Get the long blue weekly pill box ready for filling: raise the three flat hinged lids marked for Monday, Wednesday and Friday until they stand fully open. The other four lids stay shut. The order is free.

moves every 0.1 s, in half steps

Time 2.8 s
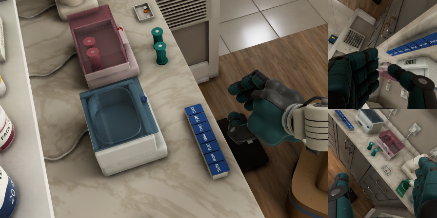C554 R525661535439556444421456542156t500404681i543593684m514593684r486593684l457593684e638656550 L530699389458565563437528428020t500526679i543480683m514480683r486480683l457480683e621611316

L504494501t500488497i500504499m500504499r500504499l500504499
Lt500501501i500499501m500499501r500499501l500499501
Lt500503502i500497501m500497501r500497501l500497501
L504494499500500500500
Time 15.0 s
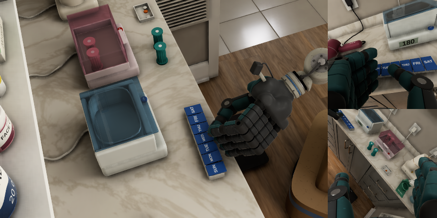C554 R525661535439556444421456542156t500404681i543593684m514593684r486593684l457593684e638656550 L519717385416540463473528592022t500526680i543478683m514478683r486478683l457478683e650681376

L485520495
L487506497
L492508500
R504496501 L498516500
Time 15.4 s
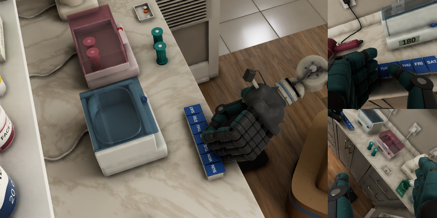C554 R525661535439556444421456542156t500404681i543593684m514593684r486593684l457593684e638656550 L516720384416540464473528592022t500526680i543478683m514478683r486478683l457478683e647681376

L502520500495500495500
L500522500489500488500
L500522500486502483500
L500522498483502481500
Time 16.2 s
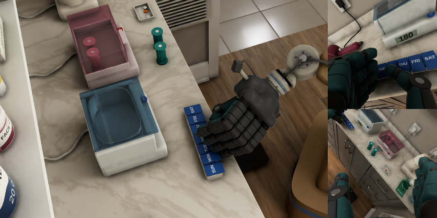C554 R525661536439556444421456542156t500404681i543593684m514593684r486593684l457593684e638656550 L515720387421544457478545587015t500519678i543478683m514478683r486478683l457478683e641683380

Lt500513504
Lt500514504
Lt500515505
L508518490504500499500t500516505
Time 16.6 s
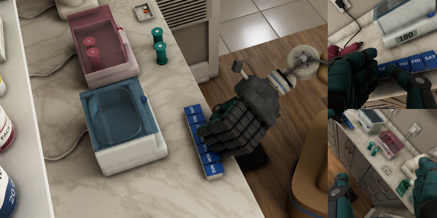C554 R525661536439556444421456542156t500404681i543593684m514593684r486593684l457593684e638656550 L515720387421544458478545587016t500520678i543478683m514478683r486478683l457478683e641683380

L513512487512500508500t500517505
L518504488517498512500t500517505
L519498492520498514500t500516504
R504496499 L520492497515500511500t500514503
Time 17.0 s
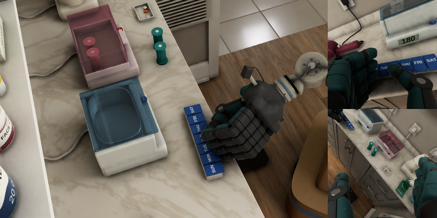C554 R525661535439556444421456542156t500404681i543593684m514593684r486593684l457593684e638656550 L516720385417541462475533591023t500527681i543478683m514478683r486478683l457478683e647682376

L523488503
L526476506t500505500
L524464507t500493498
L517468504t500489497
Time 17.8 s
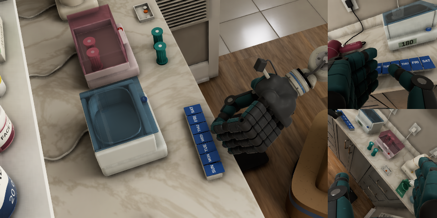C554 R525661535439556444421456542156t500404681i543593684m514593684r486593684l457593684e638656550 L522714385416540464474528592023t500527681i543478683m514478683r486478683l457478683e653681376

L498498500
L493502497
L489508496
L489516496500502500500
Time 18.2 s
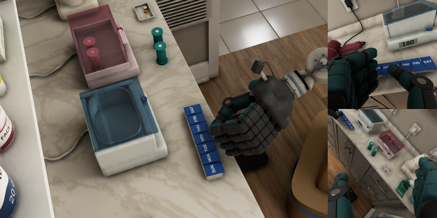C554 R525661535439556444421456542156t500404681i543593684m514593684r486593684l457593684e638656549 L520715385416540464474528592022t500526680i543478683m514478683r486478683l457478683e651681375

L489522498
L491522498502502500500
L491512498
L489504496
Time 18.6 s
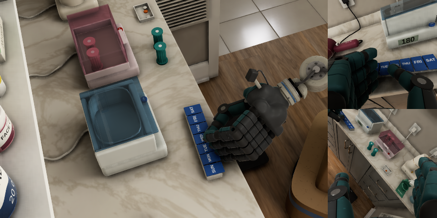C554 R525661535439556444421456542156t500404681i543593684m514593684r486593684l457593684e638656550 L517720384416541465475528593022t500526680i543478683m514478683r486478683l457478683e648681374

L491506498
L498514500498500500500
L502516502495500495500
L500518502489500488500
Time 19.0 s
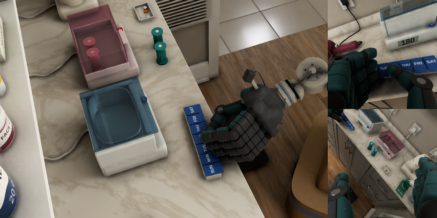C554 R525661535439556444421456542156t500404681i543593684m514593684r486593684l457593684e638656549 L515720384415539465475529593021t500524680i543477684m514477684r486477684l457477684e646681375

L500518500486500485500t500502501
L502516500484502483500
L502514498483502481500t500505502
L501514496484500483500t500507502
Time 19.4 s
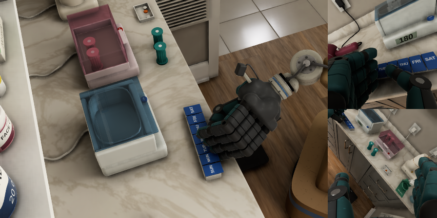C554 R525661536439556444421456542156t500404681i543593684m514593684r486593684l457593684e638656550 L514720386418543461478539589017t500520679i543478683m514478683r486478683l457478683e642682378

Lt500509503
L505516493494500493500t500510503
Lt500511504
Lt500512504
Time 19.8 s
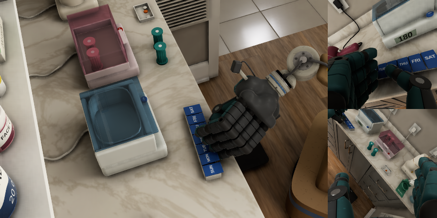C554 R525661536439556444421456542156t500404681i543593684m514593684r486593684l457593684e638656549 L514720386420545459481545587016t500520678i543478683m514478683r486478683l457478683e641682379

L506514490500500498500t500514504
L506500492500504502500t500514504
L506484492500510508500t500515504
L501474496500512510500
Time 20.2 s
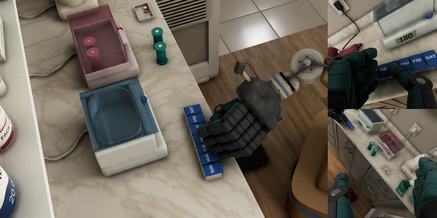C554 R525661535439556444421457542156t500404681i543593684m514593684r486593684l457593684e638656549 L514719385418543463482543588024t500528681i543478683m514478683r486478683l457478683e644682376

L500470498500508510500t500505501
L496472499502506508500t500496499
L493474497502506508500t500493498
L487476495501506506500t500493498
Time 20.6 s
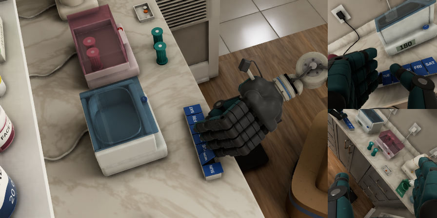C554 R525661535439556444421456542156t500404681i543593684m514593684r486593684l457593684e638656550 L513714385414538467485542590028t500531682i543478683m514478683r486478683l457478683e645680371

L483480496501504506500
L478482495
L478488495
L478492495
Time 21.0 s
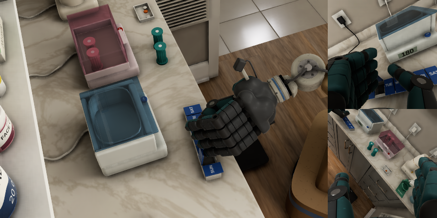C554 R525661535439556444421456542156t500404681i543593684m514593684r486593684l457593684e638656550 L507710383412536470486540590023t500526681i543478683m514478683r486478683l457478683e640679368

L481494496
L487496497
L496496499
L514496509502500500500
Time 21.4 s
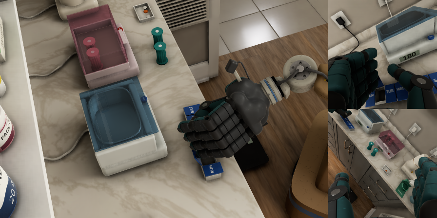C554 R525661535439556444421456542156t500404681i543593684m514593684r486593684l457593684e638656550 L504710382412536470485540590022t500526680i543478683m514478683r486478683l457478683e637678367

L536496521504498501500
L546498529506494501500
L546502532508494500500
L537508537508494500500
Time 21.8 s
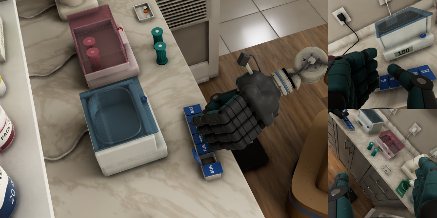C554 R525661535439556444421456542156t500404681i543593684m514593684r486593684l457593684e638656550 L512711388413537469483536592022t500526680i543478683m514478683r486478683l457478683e645681374

L529514536508494500500
L519516537508494500500
L510520533508494500500
L501520531508494500500
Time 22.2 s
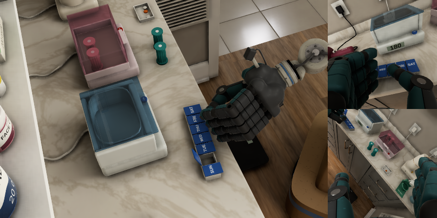C554 R525661535439556444421456542156t500404681i543593684m514593684r486593684l457593684e638656549 L516715396414539467478530593022t500526680i543478683m514478683r486478683l457478683e649683385

L496516526506496501500
L497508513
L501500504
hold
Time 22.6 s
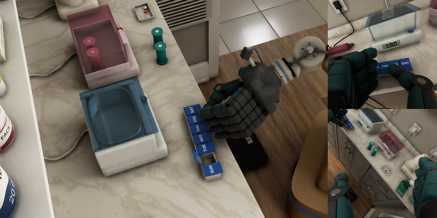C554 R525661535439556444421456542156t500404681i543593684m514593684r486593684l457593684e638656549 L515718399415540466476528593022t500526680i543478683m514478683r486478683l457478683e648684389

hold
L495506497500500498500
L489512496
L485508495
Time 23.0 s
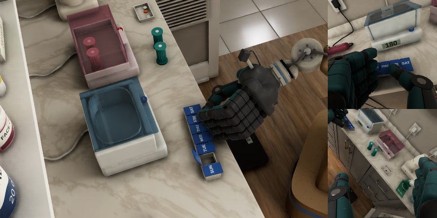C554 R525661535439556444421456542156t500404681i543593684m514593684r486593684l457593684e638656549 L514720399415541466476528593022t500526680i543478683m514478683r486478683l457478683e646684388

L485504495
L491508498
L500518500
L504524501494502493500
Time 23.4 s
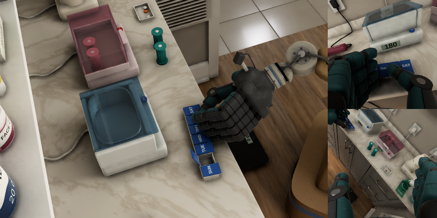C554 R525661535439556444421456542156t500404681i543593684m514593684r486593684l457593684e638656549 L511721399415540466476528593020t500524680i543478683m514478683r486478683l457478683e643684387

L502526500489502486500
L502526498486500483500t500504501
L502526498483500481500t500506502
L503524495481500482500t500508503
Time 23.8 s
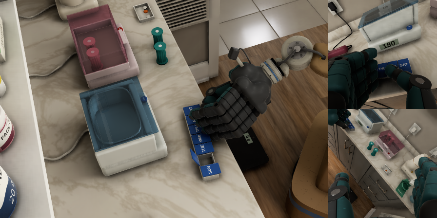C554 R525661536439556444421456542156t500404681i543593684m514593684r486593684l457593684e638656550 L510721400417543463479537590015t500519678i543478683m514478683r486478683l457478683e639685390

L503522493483500481500t500510503
Lt500513504l500499500
L508524490492502492500t500515505
Lt500517505
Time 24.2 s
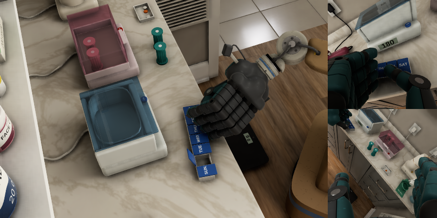C554 R525661536439556444421456542156t500404681i543593684m514593684r486593684l457593684e638656549 L510720401420545461481543588013t500517678i543478683m514478683r486478683l457478683e637685391

Lt500518505
L510520490t500520506
L509502488495512497500t500521506l500498501
L509482488497524505500t500522506
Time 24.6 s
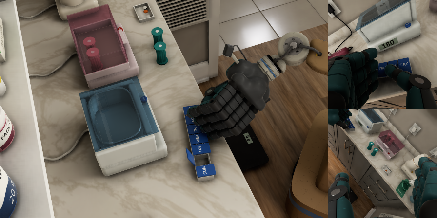C554 R525661536439556444421457542156t500404681i543593684m514593684r486593684l457593684e638656549 L510720400418544464484543589016t500521680i543479683m514479683r486479683l457479683e639685389

L506474492498522509500t500520504
L499470496498514509500t500514502
L494470499500508508500t500496499l500499500
L491474498501506506500t500489497
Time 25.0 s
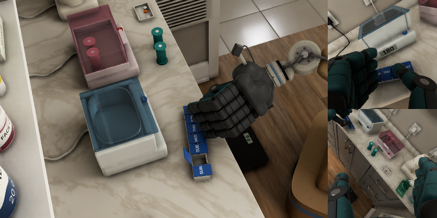C554 R525661535439556444421456542156t500404681i543593684m514593684r486593684l457593684e638656550 L509715399412539474491541591034t500538683i543478683m514478683r486478683l457478683e643683382

L487478497501504506500t500488497
L483480496501504506500t500491498
L479482497
L479488497
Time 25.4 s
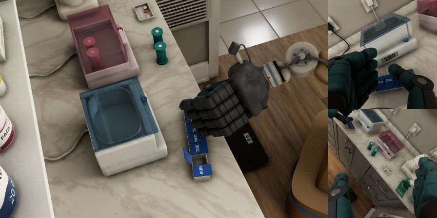C554 R525661535439556444421456542156t500404681i543593684m514593684r486593684l457593684e638656550 L505711398410537477493540591024t500527681i543478683m514478683r486478683l457478683e639682378

L479492497
L481496498
L485496499
L491494498
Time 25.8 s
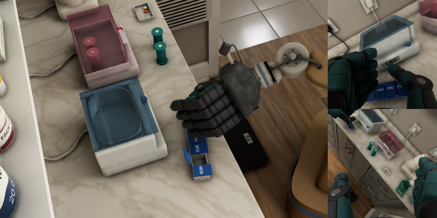C554 R525661535439556444421456542156t500404681i543593684m514593684r486593684l457593684e638656550 L500711397410536477493540591022t500526681i543478683m514478683r486478683l457478683e634682377

L498496498
hold
hold
hold
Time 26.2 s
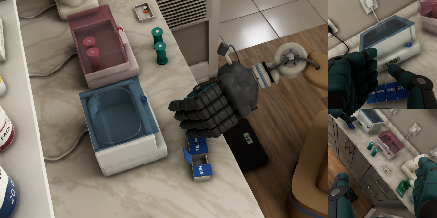C554 R525661535439556444421456542156t500404681i543593684m514593684r486593684l457593684e638656550 L499711397410536477493540591022t500526681i543478683m514478683r486478683l457478683e633682377

L521496503502500502500
L540496505504500501500
L550498503506498499500
L550500503508498500500
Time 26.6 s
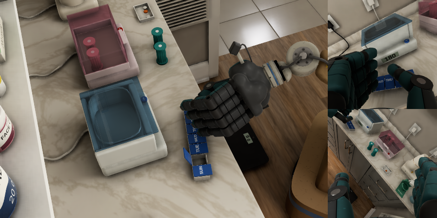C554 R525661535439556444421456542156t500404681i543593684m514593684r486593684l457593684e638656550 L507711398410538477492537593022t500526681i543478683m514478683r486478683l457478683e640682377

L544508504508498500500
L536514504508496500500
L523518503508496498500
L515518503508498498500
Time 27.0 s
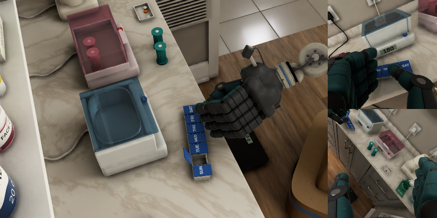C554 R525661535439556444421456542156t500404681i543593684m514593684r486593684l457593684e638656550 L514714398411539477490532594022t500526681i543478683m514478683r486478683l457478683e648682379

L508520500506498501500
L502518500504498501500
L500508500
L502500500502500500500
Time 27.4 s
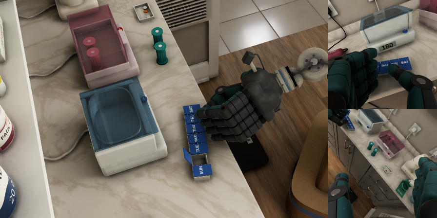C554 R525661535439556444421456542156t500404681i543593684m514593684r486593684l457593684e638656549 L514718398411540478489528595022t500526681i543478683m514478683r486478683l457478683e648682380

hold
hold
L496502501
L488508501500500498500
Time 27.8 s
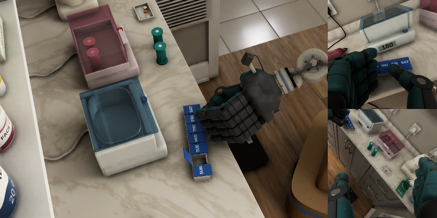C554 R525661535439556444421456542156t500404681i543593684m514593684r486593684l457593684e638656549 L513719398411540478489528595022t500526681i543478683m514478683r486478683l457478683e648682380

L484506500
L484504500
L489510498
L500520500498500500500
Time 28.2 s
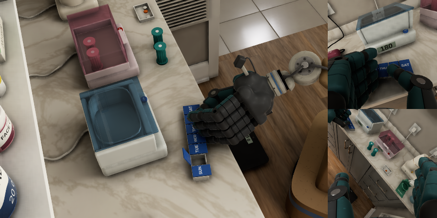C554 R525661535439556444421456542156t500404681i543593684m514593684r486593684l457593684e638656549 L510721398411540478489528595021t500524680i543478683m514478683r486478683l457478683e643683379

L504526499493500495500
L502530500487500489500l500501500
L502530498482500484500t500504501
L501528496479500482500
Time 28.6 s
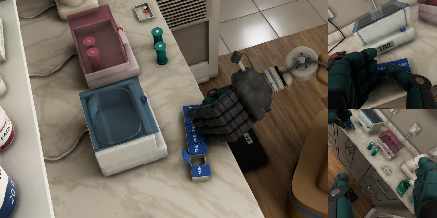C554 R526661536439556444421456542156t500404681i543593684m514593684r486593684l457593684e638656550 L509721400412541476490535593016t500520679i543478683m514478683r486478683l457478683e641683382

L503526493479500482500t500508502
L504526491482500484500t500511503
R501496496 Lt500513504
L509526488490500492500t500516505l500499500
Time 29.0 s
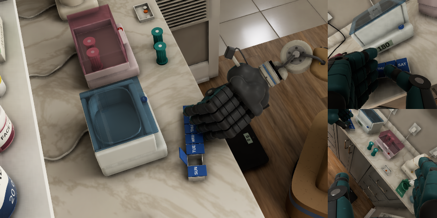C554 R525661536439556444421456542156t500404681i543593684m514593684r486593684l457593684e638656549 L508721401415545472492542590013t500517677i543478683m514478683r486478683l457478683e639684385

Lt500517505
Lt500519506
Lt500521506
L509526488490500492500t500522506
L508526490488500491500t500524506l500498501
L506526490485500487500t500525506l500497501
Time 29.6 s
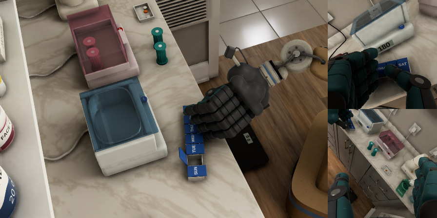C554 R525661536439556444421456542156t500404681i543593684m514593684r486593684l457593684e638656550 L508720401415544471492544589013t500518678i543479683m514479683r486479683l457479683e639684385

L506526492482500486500t500526507
Lt500527506
Lt500527505l500499500
Lt500527505
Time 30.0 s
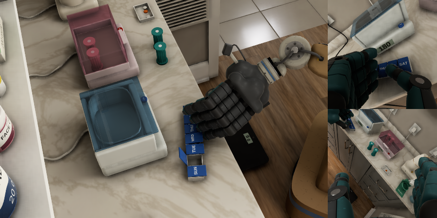C554 R525661536439556444421456542156t500404681i543593684m514593684r486593684l457593684e638656550 L508719401417545469494550587017t500521679i543478683m514478683r486478683l457478683e637684386

Lt500528505
L506530492497500495500t500529505
L508510490502510500500
L510490490508520506500t500530505
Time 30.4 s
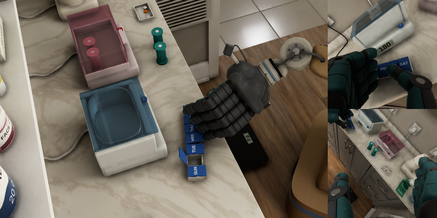C554 R525661536439556444421457542156t500404681i543593684m514593684r486593684l457593684e638656550 L508719400415545472496549587021t500525680i543478683m514478683r486478683l457478683e639684384

L506480492509520510500
L503478495506512509500
L498474498504508509500t500493498i500501500m500501500r500501500l500501500
L492470500506508509500t500475494i500503499m500503499r500503499l500503499
